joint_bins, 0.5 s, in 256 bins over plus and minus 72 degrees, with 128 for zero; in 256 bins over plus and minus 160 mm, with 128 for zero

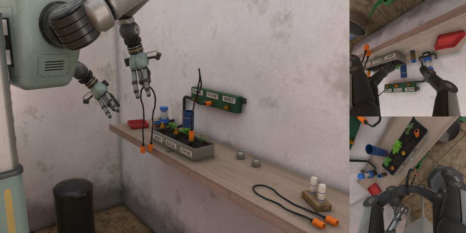R joints 122 11 -113 119 -68 2 -21, 479 -26 1113, 32 -4 -95, -77 -59 -24, 0, tips 0 -11 130, 23 78 145, 0 6 132, -23 78 145. L joints 94 75 -128 131 -15 -29 -11, 492 229 982, 59 -34 -74, 61 78 13, 53, tips 0 36 145, 23 -101 131, 0 -35 146, -23 -101 131. Torso joints 836. Base. Camera -379 -1124 1349, 66 71 -25, 74 -68 1

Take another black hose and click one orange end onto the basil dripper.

119 111 131 108 126 130 164 0 128 128 128 128 128 128 128 128 128 128 128 128 96 128 134 122 155 127 122 109 128 128 128 128 128 128 128 128 128 128 128 128 129 128 128 128
